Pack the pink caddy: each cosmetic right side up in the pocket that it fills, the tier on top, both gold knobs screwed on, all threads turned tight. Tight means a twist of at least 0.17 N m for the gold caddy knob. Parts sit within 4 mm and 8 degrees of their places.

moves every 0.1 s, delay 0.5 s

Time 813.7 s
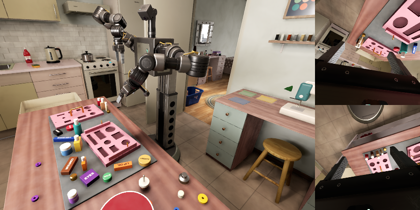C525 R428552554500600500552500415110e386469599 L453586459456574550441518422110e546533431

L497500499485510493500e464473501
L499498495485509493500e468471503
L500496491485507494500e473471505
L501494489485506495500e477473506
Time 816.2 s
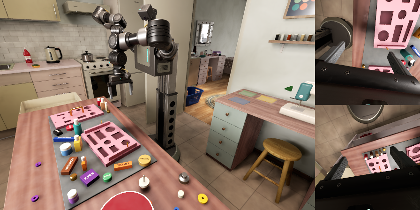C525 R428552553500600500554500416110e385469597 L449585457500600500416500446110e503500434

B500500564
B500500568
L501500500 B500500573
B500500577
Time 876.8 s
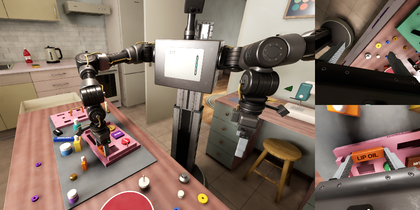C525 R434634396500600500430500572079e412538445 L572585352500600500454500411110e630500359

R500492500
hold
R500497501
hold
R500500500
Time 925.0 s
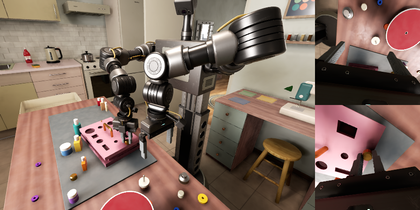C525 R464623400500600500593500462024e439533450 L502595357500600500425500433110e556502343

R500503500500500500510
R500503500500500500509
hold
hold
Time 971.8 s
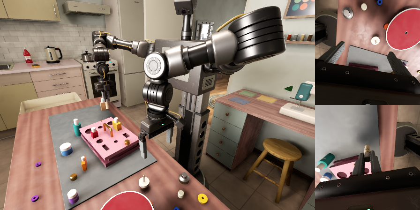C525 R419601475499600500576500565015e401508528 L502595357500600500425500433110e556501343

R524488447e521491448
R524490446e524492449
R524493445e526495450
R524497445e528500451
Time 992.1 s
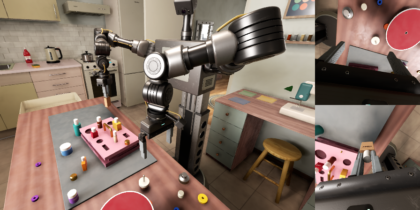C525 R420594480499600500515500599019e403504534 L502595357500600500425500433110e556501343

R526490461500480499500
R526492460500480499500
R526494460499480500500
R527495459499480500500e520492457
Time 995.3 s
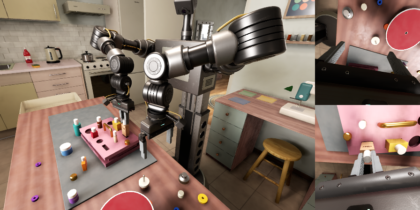C525 R460606418500600500419500559019e429508462 L502595357500600500425500433110e556501343

hold
hold
hold
hold
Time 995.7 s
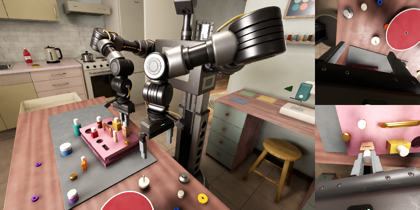C525 R460609418500600500419500559019e429510461 L502595357500600500425500433110e556501343

R500501500500500500510
hold
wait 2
R500499500
R500494501
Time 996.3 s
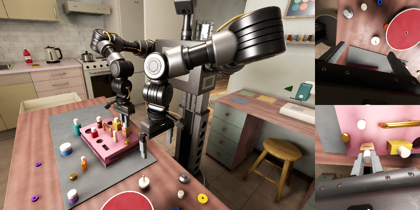C525 R460610418500600500419500559019e429510461 L502595357500600500425500433110e556501343

R500489501
R499482502
R497477505
R492476514
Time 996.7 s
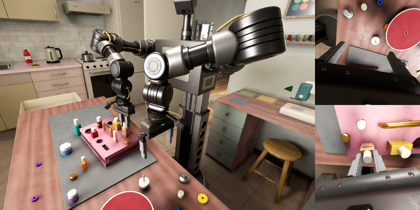C525 R460611418500600500419500559029e429511461 L502595357500600500425500433110e556501343

R487480525
R481486535
R479490539
R480495536
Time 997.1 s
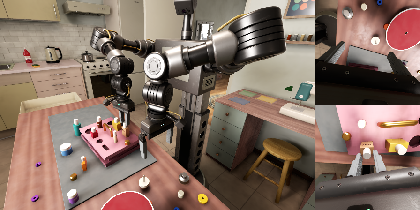C525 R460606418500600500419500559029e428508462 L502595357500600500425500433110e556501343

R485500529
R491504518
R495506510
hold
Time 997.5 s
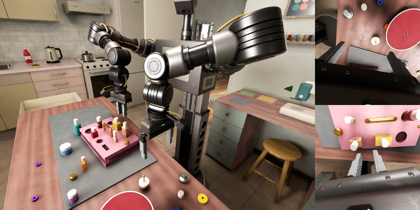C525 R454598429500600499419500559029e423502471 L502595357500600500425500433110e556501343

R499502501
hold
hold
hold
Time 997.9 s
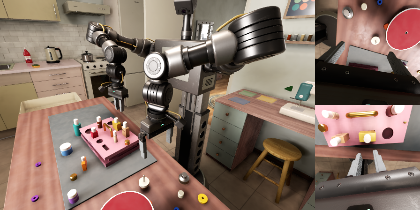C525 R449598439500600499419500559029e416501482 L502595357500600500425500433110e556501343

hold
hold
hold
R501500500
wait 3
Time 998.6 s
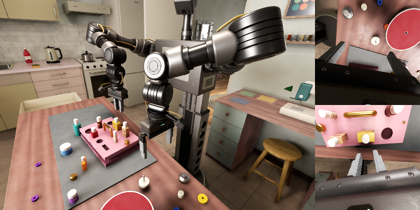C525 R448599439500600500419500559029e415502483 L502595357500600500425500433110e556501343

B500500497
B500500488
B500500475
R499500501 B500500462
R498500502 L498500502 B500500450
L497500502 B500500440
L498500502500501500500 B500500430
R500500501 B500500424
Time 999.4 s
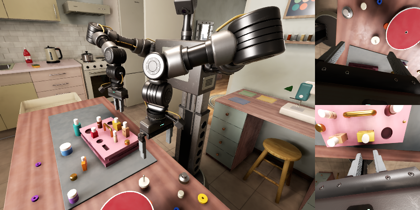C525 R448599440500600500420500560029e415502484 L501595357500600500425500434110e554501343

L500499501 B500500421
B500500420
B500500421
B500500422
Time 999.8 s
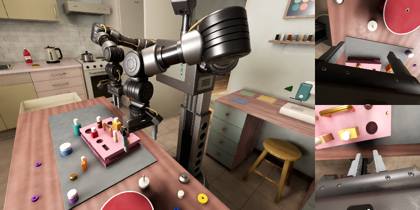C525 R442599454500600500429500570029e415502502 L483595365500600500417500445110e535502343

B500500428
B500500435
B500500446
L501500499 B500500457
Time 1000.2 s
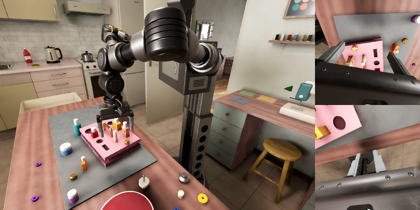C525 R437599480500600500446500584029e421502532 L457595384500600500406500465110e502501351

L501500498 B500500470
B500500483
R500499498 L501500498
L501500498500499500500
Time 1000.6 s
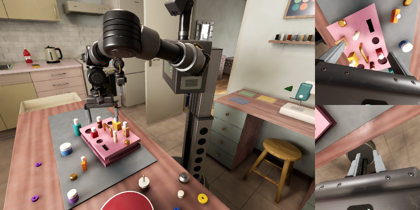C525 R437599504500600500465500594029e433502558 L436595406500600500401500486110e474501364

hold
hold
hold
hold
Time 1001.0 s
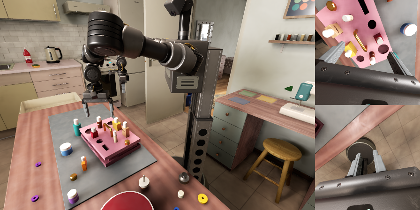C525 R439599515500600500474500597029e440502569 L429595417500600500400500496110e462501372

R500494502500503500540 L500496498500500500460
R500489503500506500540 L498493492500500500460
R499486507500512500540 L495496481500500500460
R499487510500517500540 L493503470
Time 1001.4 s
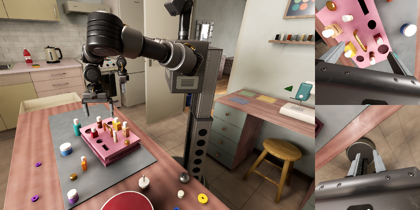C525 R439599514500600500474500597029e440502569 L429595416500600500400500495110e462501372

R499488512500520500534 L490512460
R499491512500520500500 L488520454
R498493512500520500500 L488525452500500500460
R498494512500520500500 L489527454500500500460e507515487
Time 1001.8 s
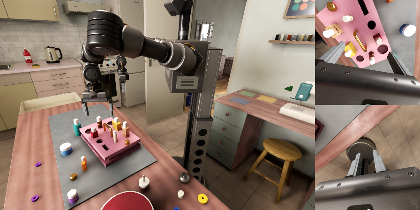C525 R439596515500600500479500598039e441500571 L428594415500600500400500495110e464501370

R499495512500521500500 L488528456500500501468e506519488
R500496512500520500500 L489529457e504526489
R499497512500520500500 L490531458
R498496512500520500500 L490533458
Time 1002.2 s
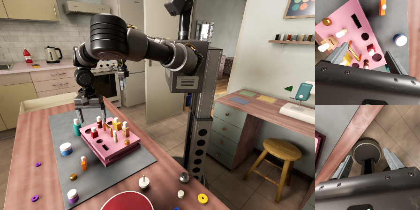C525 R438592519500600499503501600080e442498575 L425598401501600500400501495087e467505364

R498497512500520499500 L490535460e499529497
R499498512500520499500 L490535463e497530499
R499499512501520500500 L492532471
R499499512501521500500 L494528479
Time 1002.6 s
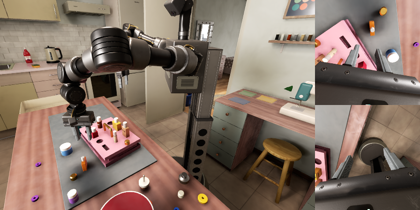C525 R438591524499600500530501595080e444497580 L420609383501600501400501495041e470513359

R499499512500520500500e506497510 L497521488
R499499513500520500500e506499511 L498514494
R499500513500520500500e505501512 L500506499
R499500512500520500500e503504511
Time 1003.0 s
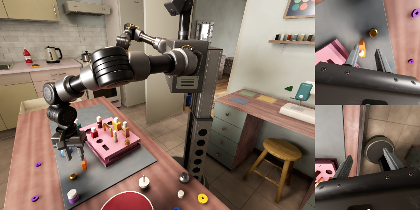C525 R437589529500600499556501583080e445497585 L416623367501600501400501495041e469524358

R498502512500521500500e504501512 L500500501
R498502512500520500500e504503511
R498503512500520500500e504504510
R499504512500520500500
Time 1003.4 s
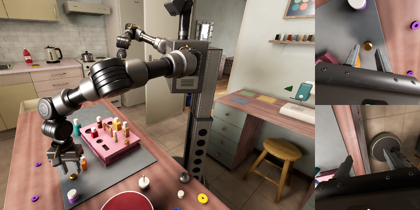C525 R437589533500600500577500564080e447497589 L414632361500600500400500495041e467531359

R499507512500520500500 L500499500
R499510512500519500500
R499511509500514500500
R500511505500509500500
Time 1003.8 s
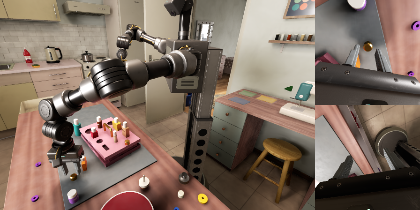C525 R436590539500600500593500537080e449499595 L414632361500600500400500495041e467531359

R500507502
hold
hold
hold
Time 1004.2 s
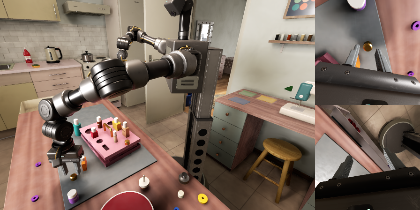C525 R435593544500600500599500511080e450502599 L414632361500600500400500495041e467531359

L500502501
L500505502
L500510502
L500513500
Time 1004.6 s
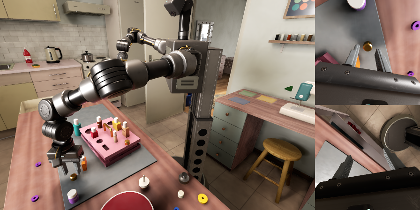C525 R435595544500600500600500505080e450503599 L414632361500600500400500495041e467531359

L501514500
L500511500500500500474
L500506500
hold
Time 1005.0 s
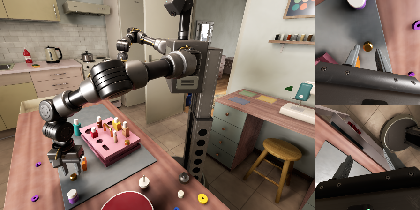C525 R435595544500600500600500505080e450503599 L414634361500600500400500495041e467532360

hold
L500500501
hold
L500499500
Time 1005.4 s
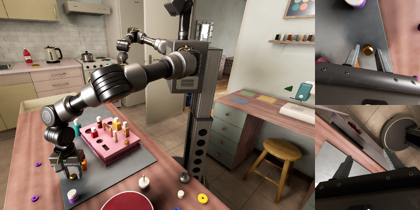C525 R435595544500600500600500505080e450503599 L414639361500600500400500495041e466535361

L500494500
L500487501
L500474505500498500500
L501464510500495500500
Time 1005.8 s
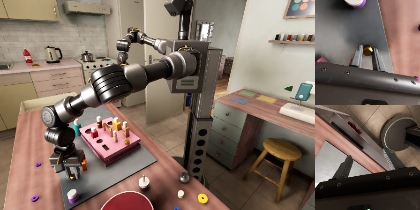C525 R435595544500600500600500505080e450503599 L414639361500600500400500495024e466536361

L500456520500490500500
L500456530500485499500
L499459539500482499500
L500464544500479499500
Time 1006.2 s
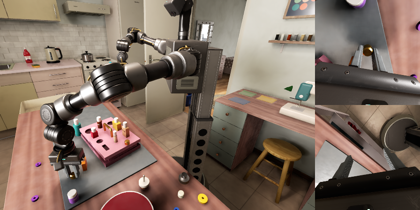C525 R435595544500600500600500505080e450503599 L414636361500600500400500494024e467534360

L500469548500477500500e491479512
L500474549500476500500e488479516
L500477552500475500500e485478521
L500480553500474499500e484482523
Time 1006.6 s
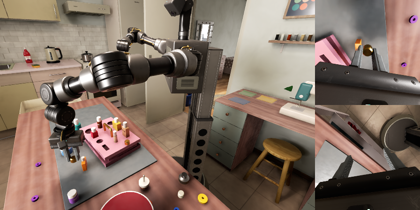C525 R435595544500600500600500505080e450503599 L414619370500600500402500479024e469525358

L500484554501474500500e482482528
L500487555501473500500e482486529
L500490555500473500500e482491530
L500493555500473500500e481493534
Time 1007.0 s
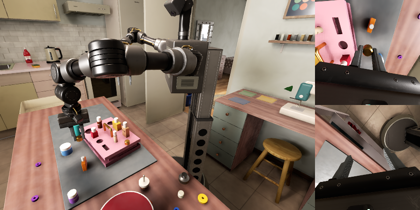C525 R435595544500600500600500505080e450503599 L414606392500600500416500446024e464516364

L500498556500473500500e481492538
L499501556501473500500
L500507556501473500500
L500514554501473500500
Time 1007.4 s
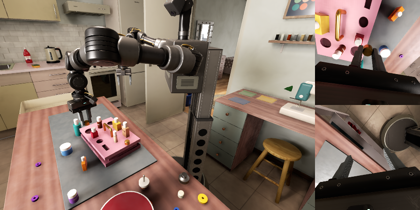C525 R435595544500600500600500505080e450503599 L414601411500600500437500422024e459510373

L500524546500477500500
L499532536500482500500
L500537523500489500500e491526521
L500536510e495522510
